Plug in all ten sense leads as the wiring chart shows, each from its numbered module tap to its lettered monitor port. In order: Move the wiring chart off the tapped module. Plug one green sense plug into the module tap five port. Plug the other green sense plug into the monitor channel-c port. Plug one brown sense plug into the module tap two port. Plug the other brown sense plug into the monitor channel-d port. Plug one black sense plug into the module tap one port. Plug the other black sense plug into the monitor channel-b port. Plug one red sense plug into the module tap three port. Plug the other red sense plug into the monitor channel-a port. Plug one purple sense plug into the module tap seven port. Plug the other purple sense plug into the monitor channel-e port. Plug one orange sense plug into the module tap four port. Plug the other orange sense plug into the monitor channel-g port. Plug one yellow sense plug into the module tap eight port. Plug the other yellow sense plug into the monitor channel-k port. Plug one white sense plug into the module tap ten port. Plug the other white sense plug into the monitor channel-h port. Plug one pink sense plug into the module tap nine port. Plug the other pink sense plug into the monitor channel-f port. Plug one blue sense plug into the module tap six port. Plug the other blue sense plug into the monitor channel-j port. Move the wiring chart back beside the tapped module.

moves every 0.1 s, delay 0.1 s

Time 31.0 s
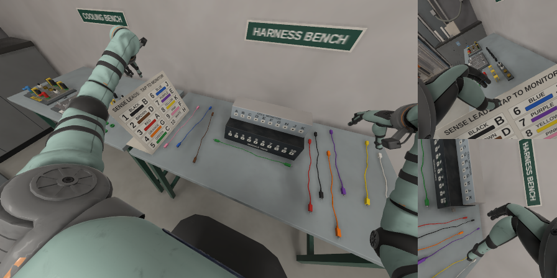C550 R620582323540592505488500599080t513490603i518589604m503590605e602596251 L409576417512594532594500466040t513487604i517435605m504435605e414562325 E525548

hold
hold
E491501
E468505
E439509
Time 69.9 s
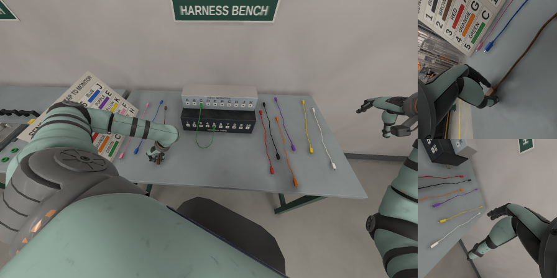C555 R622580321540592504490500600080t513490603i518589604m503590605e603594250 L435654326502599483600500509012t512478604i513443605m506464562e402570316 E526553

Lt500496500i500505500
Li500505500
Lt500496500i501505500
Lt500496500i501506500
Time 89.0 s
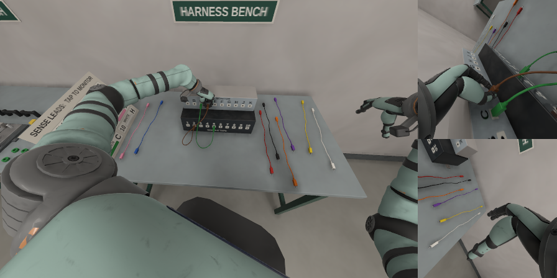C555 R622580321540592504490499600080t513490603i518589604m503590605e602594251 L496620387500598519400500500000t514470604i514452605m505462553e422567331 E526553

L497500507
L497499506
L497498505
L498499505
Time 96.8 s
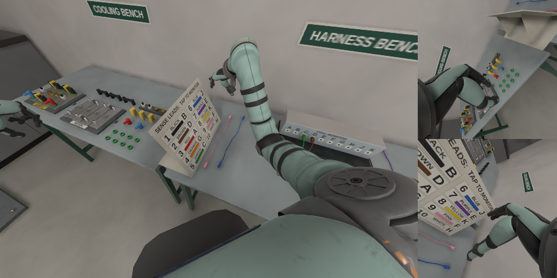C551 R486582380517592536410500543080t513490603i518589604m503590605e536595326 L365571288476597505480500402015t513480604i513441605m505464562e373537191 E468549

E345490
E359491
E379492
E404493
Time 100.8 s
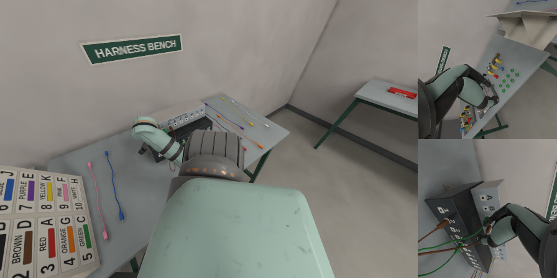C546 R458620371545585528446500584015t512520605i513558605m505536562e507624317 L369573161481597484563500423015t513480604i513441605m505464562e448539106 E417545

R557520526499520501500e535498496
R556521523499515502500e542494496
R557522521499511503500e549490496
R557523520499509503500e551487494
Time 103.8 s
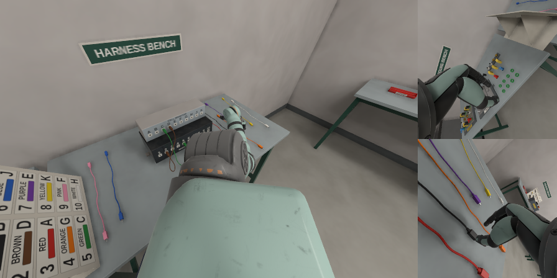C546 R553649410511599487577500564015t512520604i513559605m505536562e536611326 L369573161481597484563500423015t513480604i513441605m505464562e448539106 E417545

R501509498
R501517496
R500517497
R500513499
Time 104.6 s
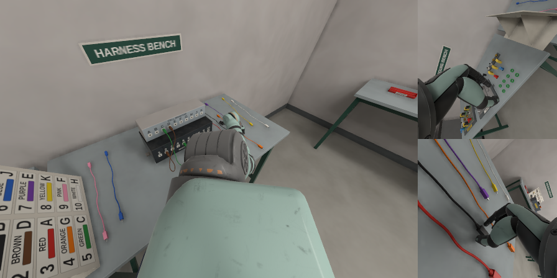C546 R553658409511599487576500565015t512520604i513559605m505536562e536612325 L369573161481597484563500423015t513480604i513441605m505464562e448539106 E417545

hold
Rt500505500i500495500
hold
R501499500t500505500i500494500
Rt500504500i500494500
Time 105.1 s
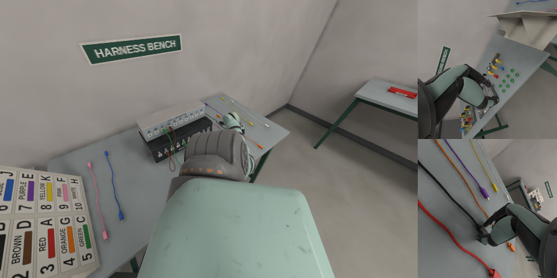C546 R553658409511599487576500565009t513524604i513555606m505536562e536612325 L369573161481597484563500423015t513480604i513441605m505464562e448539106 E417545

Rt500504500i500494500
Rt500504500i501493500
Rt500504500i501493500
Rt500505500i501494499
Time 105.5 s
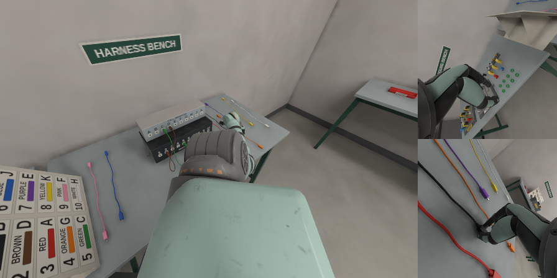C546 R554658409511599487576500565003t513528605i513550607m505536562e536612325 L369573161481597484563500423015t513480604i513441605m505464562e448539106 E417545

Rt500503499i501494498
Rt501508497i502490496m500500498
Rm500500497
Rt501510497i502490497
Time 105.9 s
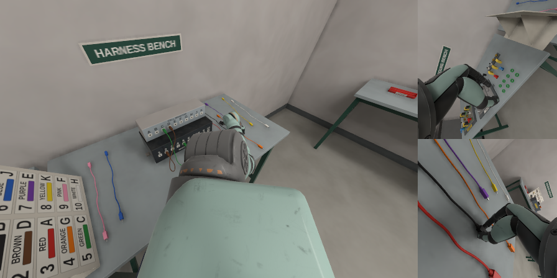C546 R554658409511599487576500565002t513528604i514548606m505537561e536612325 L369573161481597484563500423015t513480604i513441605m505464562e448539106 E417545

Ri501490497m500500497
Rm500500497
hold
hold
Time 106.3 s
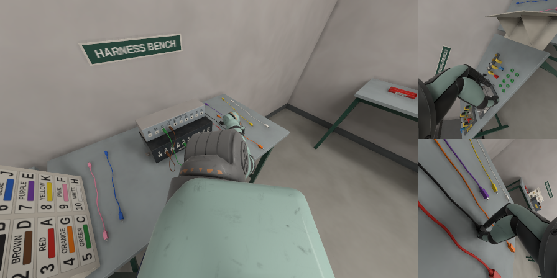C546 R554658409511599487576500565002t513528604i513548606m505537557e536612325 L369573161481597484563500423015t513480604i513441605m505464562e448539106 E417545

R500494500m500500497
R500486500
R500480500t501507498i501493497
R500479499t501505499i501495498
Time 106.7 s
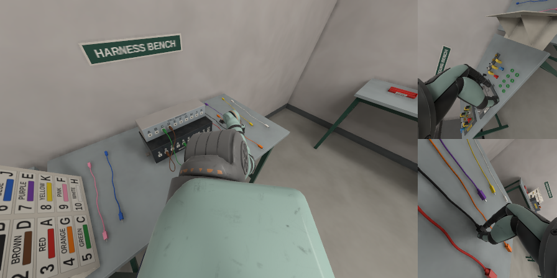C546 R553652409511599487576500565002t513528605i513548606m505537555e536612325 L369573161481597484563500423015t513480604i513441605m505464562e448539106 E417545

R501484499m500500501
Rt501506499
R500497500m500500502
hold
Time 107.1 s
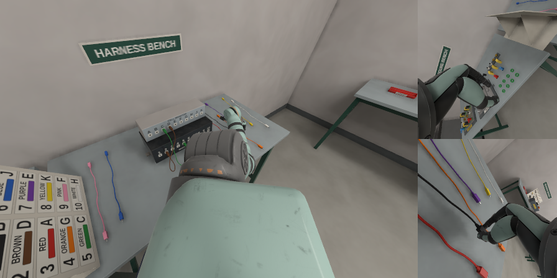C546 R553649409511599487576500565002t513528605i513548606m505537556e536612325 L369573161481597484563500423015t513480604i513441605m505464562e448539106 E417545

hold
R498499497501493500500e510500492
R495499494501485501500t501507498i501492498
R493499491501478502500t501509497i501491497m500500499
R493499490502473503500t501510497i501490497m500501498
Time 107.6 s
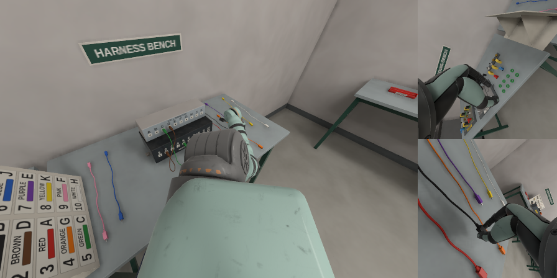C546 R552649407512599490565500576002t513528605i513548606m505537557e542612319 L369573161481597484563500423015t513480604i513441605m505464562e448539106 E417545

R492500489502471504500t501511496i502488496m500500498
R491500489501471504500t501512496i502487496m500500498
R491500489501470504500t501514496i502486495m500500498
R491500489501470504500t502515495i503484494
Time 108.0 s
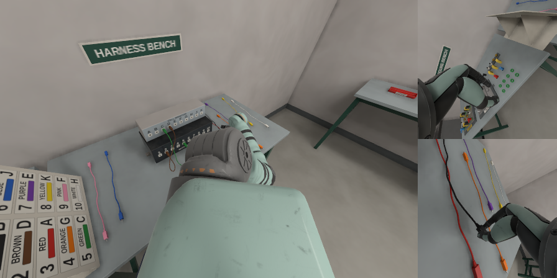C546 R548649403511599497526500596001t513529604i513548606m505537554e554608309 L369573161481597484563500423015t513480604i513441605m505464562e448539106 E417545

R492499490500470504500
R492499490499470505500
R492500490499470505500
R490500489499470504500
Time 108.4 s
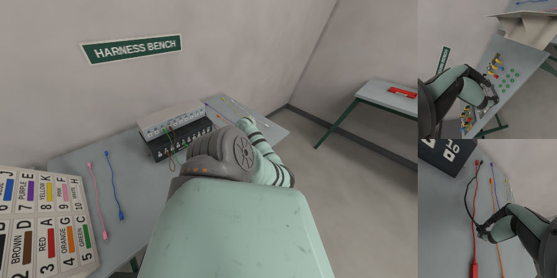C546 R544650399506600501481501598001t513529605i515548606m505537553e563600305 L369573161481597484563500423015t513480604i513441605m505464562e448539106 E417545

R484499482499470504500
R475499475499472504500
R465499465499479503500
R456499457499485502500e500506476
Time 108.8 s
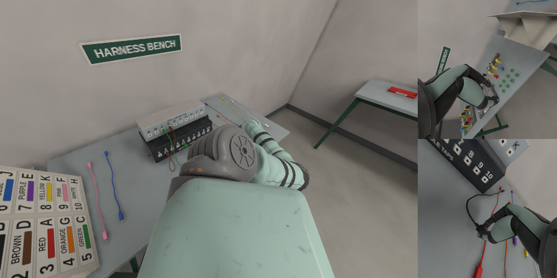C546 R532650387501600501440500580001t513529605i515548606m505537553e567596300 L369573161481597484563500423015t513480604i513441605m505464562e447539106 E417545

R453499454499490501500e496510473
R452499454499494501500e494511473
R453499453499493501500e492512475
R454499453499490500500e491511477
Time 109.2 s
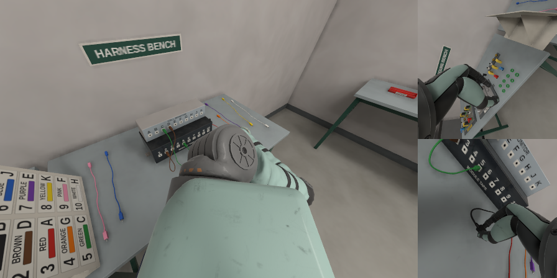C546 R512650367500600501430500572001t514529605i515548606m505537553e565601288 L369573161481597484563500423015t513480604i513441605m505464562e448539106 E417545

R455499452499486500500e492508480
R457499450499482501500e494505484
R459499449499477501500e497503489
R459499449499474500500e503497502
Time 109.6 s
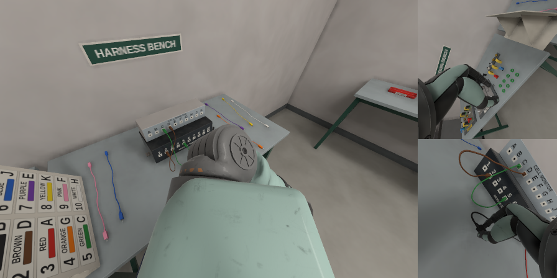C546 R495650348501600501416500555001t514529605i515548606m505537553e562604280 L369573161481597484563500423015t513480604i513441605m505464562e448540106 E417545

R459499449499472500500e512488522
R460499448498472501500e514485538
R462500448498472501500e502497536
R461499448499471500500
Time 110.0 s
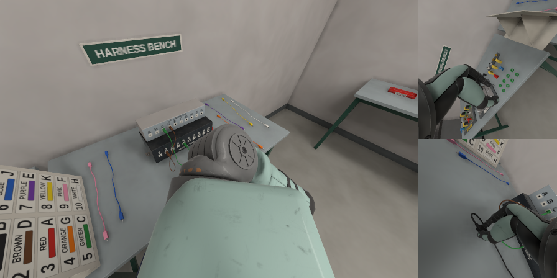C546 R475650322500600501401500511001t514529605i515548606m505537553e565601292 L369573161481597484563500423015t513480604i513441605m505464562e448540106 E417545

R460498450499471500500
R460497457499471501500e469523533
R463494484501472501500e465517548
R469491516503475501500e465505563
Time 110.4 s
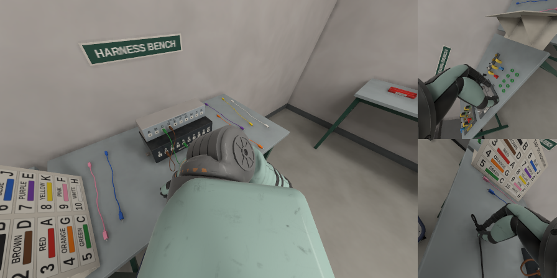C546 R460650305500600502404500473001t513529605i515548606m505537553e552610308 L369573161481597484563500423015t513480604i513441605m505464562e448539106 E417545

R479490543504481502500e475490560
R488489558504488503500e486481549
R492488563504491503500e489479540
R494489563504492503500e489482532
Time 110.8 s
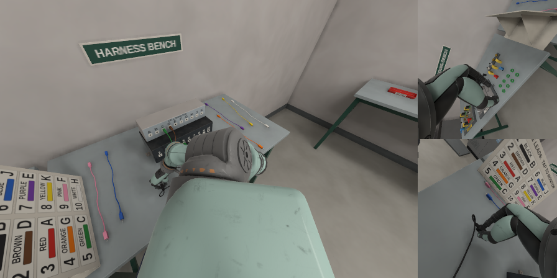C546 R452646325496600507414500449001t513529605i515548606m505537553e544603330 L369573161481597484563500423015t513480604i513441605m505464562e448540106 E417545

R494489557504492503500t503514495e488485525
R494491550504493503500e487489520
R494498536503496502500e488495513
R495505523502498501500e489501506
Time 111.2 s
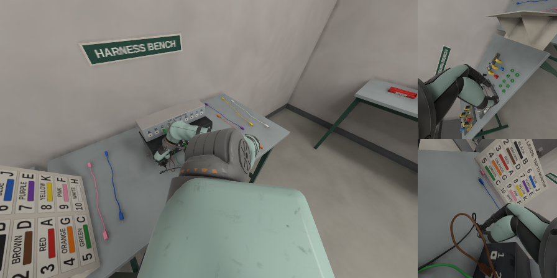C546 R448642349491599512420499440001t514529605i515548606m505537553e538599339 L369573161481597484563500423015t513480604i513441605m505464562e448540106 E417545

R495507514e490505502
R495508508
R497506504t502512496i501486495
Rt501508498i500490497
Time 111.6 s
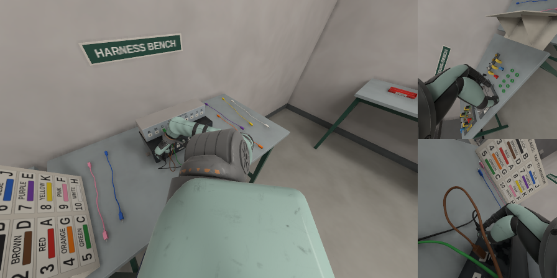C546 R446646355490599513421500439001t515529605i515548606m505537553e534600340 L369573161481597484563500423015t513480604i513441605m505464562e448539106 E417545

R500499500t501507498i500492497
Rm500500501
R501499500t500507498
hold
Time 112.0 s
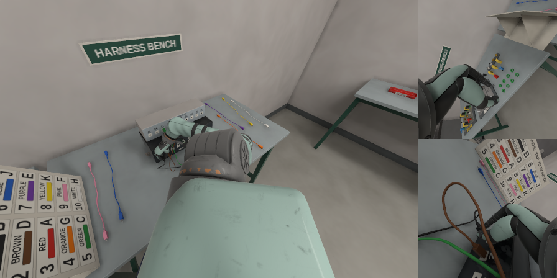C546 R446646355490599513421500439002t515528605i513548606m505537554e534600340 L369573161481597484563500423015t513480604i513441605m505464562e448539106 E417545

hold
hold
R501498499
R502498499
hold
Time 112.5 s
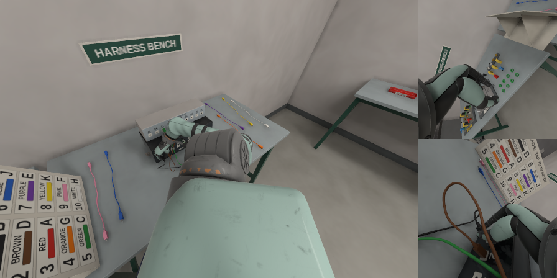C546 R446646355490599513421500439002t515528605i513548606m505537554e534600340 L369573161481597484563500423015t513480604i513441605m505464562e448539106 E417545

hold
hold
R500499500500497500500t498507498m500500501
R500499500501494501500
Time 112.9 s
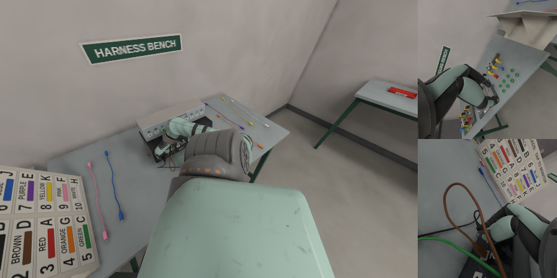C546 R446646355490599513422500438002t515528605i513548606m505537554e534600340 L369573161481597484563500423015t513480604i513441605m505464562e448539106 E417545

R500499500501493501500
R500499499501493501500
R500499499501493501500
R500499500501494501500
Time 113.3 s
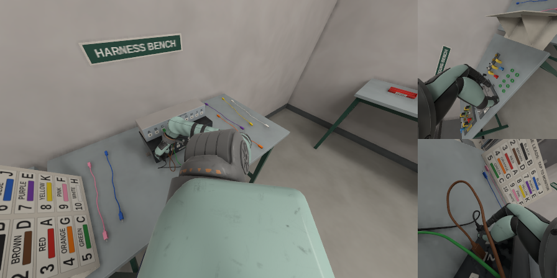C546 R445646355487598513429500429002t513528605i513548606m505537555e533600341 L369573161481597484563500423015t513480604i513441605m505464562e448539106 E417545

R500499500501496500500
hold
hold
R500498501500506501500
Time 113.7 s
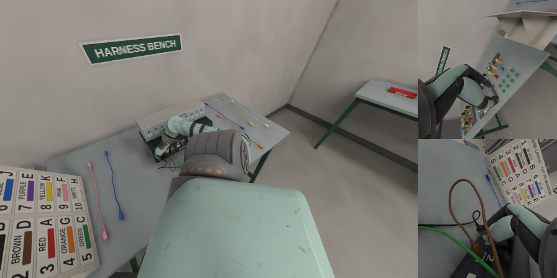C546 R445647355486598513432500427002t513528605i513548606m505537555e532600342 L369573161481597484563500423015t513480604i513441605m505464562e448539106 E417545

R498498502500511501500
R497498504500508500500
R498499505
R499499503
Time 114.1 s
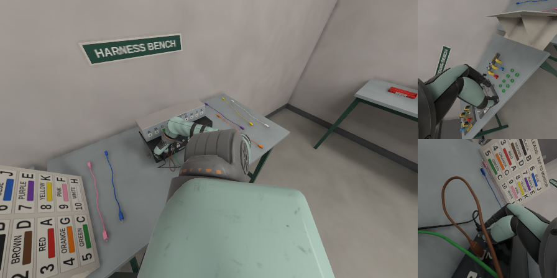C546 R444647357488598514424500435002t513528605i513548606m505537555e532600341 L369573161481597484563500423015t513480604i513441605m505464562e448539106 E417545

Rt501508497
Rt501510497i502490497m500500499
Rt501511496i502489496
Rt501515495i502484494
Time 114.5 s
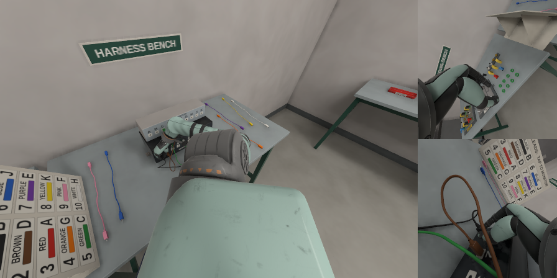C546 R444647357488598515424500435001t513529604i514548606m505537554e532600341 L369573161481597484563500423015t513480604i513441605m505464562e448539106 E417545

R498499502t502524490i504476488
R497499503t504532483i507468481
R497499505t504532483m500500499
R497499506i507468481
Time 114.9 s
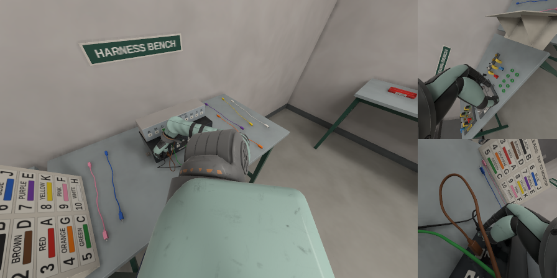C546 R443647358488598514424500435000t515530604i514547606m505537554e530600342 L369573161481597484563500423015t513480604i513441605m505464562e448539106 E417545

R497500506
R497500506
R498500507
R498501507
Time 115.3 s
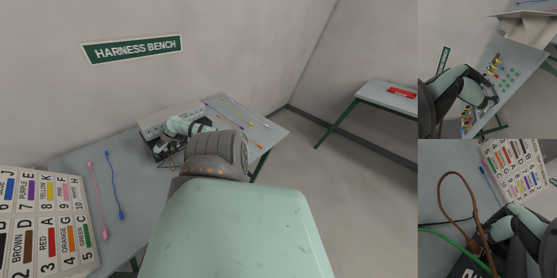C546 R442646359488598514424500434000t516531604i514548606m505537553e530600343 L369573161481597484563500423015t513480604i513441605m505464562e448539107 E417545

R497500507t501530485i507467480
hold
R497500506
R497500505
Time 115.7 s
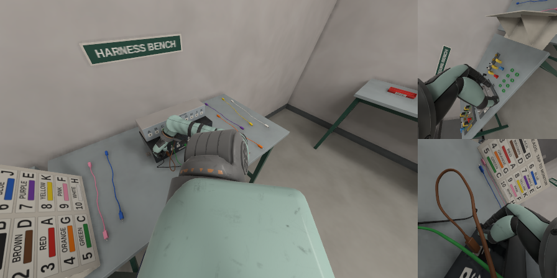C546 R442647360488598514424500435000t516531604i514548606m505537553e529600343 L369573161481597484563500423015t513480604i513441605m505464562e448539106 E417545

Rt500530484
hold
hold
R499499505
hold
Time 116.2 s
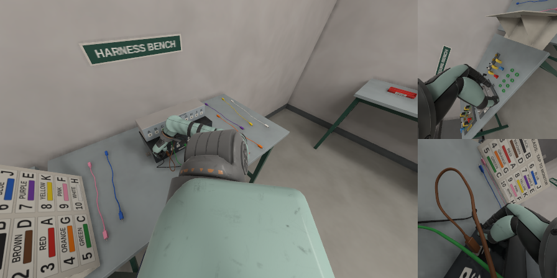C546 R441647360488598514424500435000t516531604i514548606m505537553e529600343 L369573161481597484563500423015t513480604i513441605m505464562e448539107 E417545

hold
R500498502t499523489i505473486
R502497500500500500500t499508497i501490497
Rt501500500i500501500
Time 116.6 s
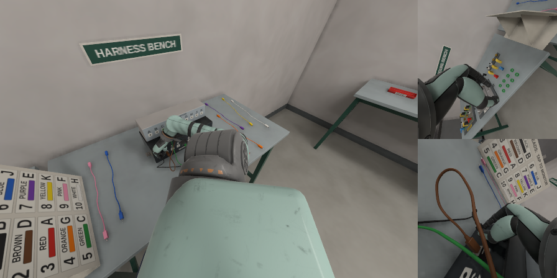C546 R442647359488598515424500435000t515530604i514548606m505537553e530600343 L369573161481597484563500423015t513480604i513441605m505464562e448539106 E417545

Rt501499500i500501500
Rt501498500i500501500
R502496499t500498500i500501500
R503485498t500494500i500505499m500500501
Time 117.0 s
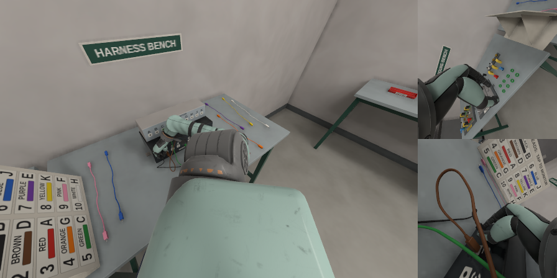C546 R443646359488598514424500435004t516528604i513552607m505537553e530600342 L369573161481597484563500423015t513480604i513441605m505464562e448539106 E417545

R504472497500501500500t498491500i499509498m500499504e507489505
R505459496500504500500t498493500
R505449497500508500500t498496500i500504499m500498504
R508446501500512501500t498499500m500500505
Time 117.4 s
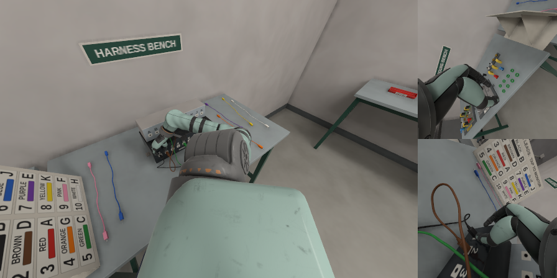C546 R444632358489598515421501438014t514521604i513559605m505536557e535591346 L369573161481597484563500423015t513480604i513441605m505464562e448540106 E417545

R514448507500514501500m500500505
R528463515499516500500e526480496
R542480522499516500500e533492483
R548497525500516500500e534501475
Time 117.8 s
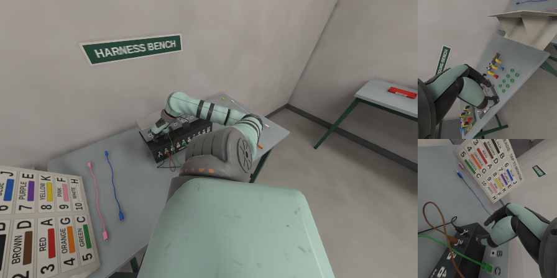C546 R453614363492598517410500457015t513520604i513559605m505536562e547583345 L369573161481597484563500423015t513480604i513441605m505464562e448539106 E417545

R546511525501516500500
R537526520501514500500
R526536514500512499500
R516531509500510499500
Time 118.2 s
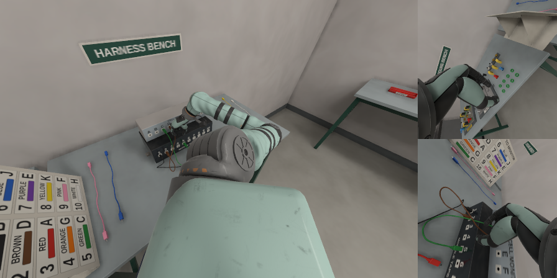C546 R470621372495598519402499478015t513520604i513559605m505536562e555589333 L369573161481597484563500423015t513480604i513441605m505464562e448539106 E417545

R510521505500507499500
R506511503
R503504501501501500500
hold
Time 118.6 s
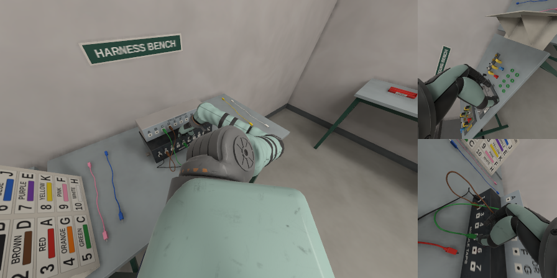C546 R475630375497598520401500487015t513520604i513559605m505536562e556592329 L369573161481597484563500423015t513480604i513441605m505464562e448539106 E417545

hold
hold
B499499497
B496495485
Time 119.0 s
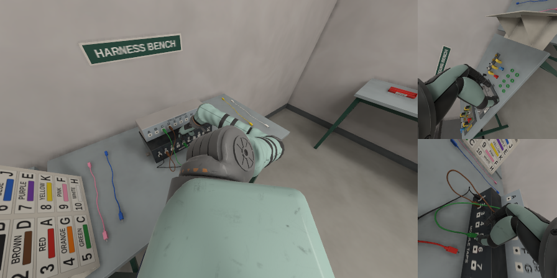C546 R475630375497598520401500487015t513520604i513559605m505536562e557592329 L369573161481597484563500423015t513480604i513441605m505464562e448539106 E417545

B491489469
B487484455
B484480444
B481477436
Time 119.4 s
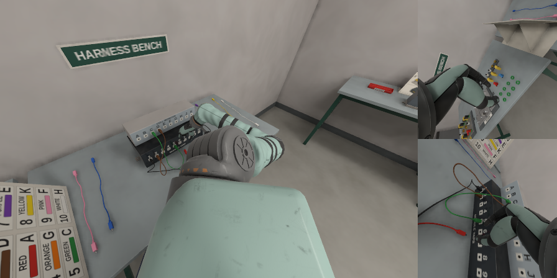C546 R475630375498598520401500487015t513520604i513559605m505536562e557592330 L369573162481597484563500423015t513480604i513441605m505464562e449539107 E417545

B480477434
B481478436
B483479442
B486483452
